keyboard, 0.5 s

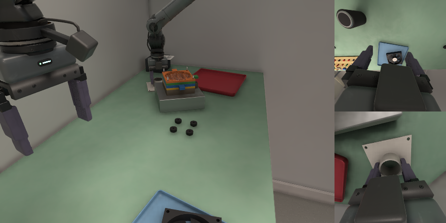R -55 421 1066, 0 100 0, -99 0 -16, 58. L -178 185 280, 0 100 0, 53 0 84, 94. Base. Camera 453, -1 50 87, 100 2 0

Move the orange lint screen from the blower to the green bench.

R> r2 z15
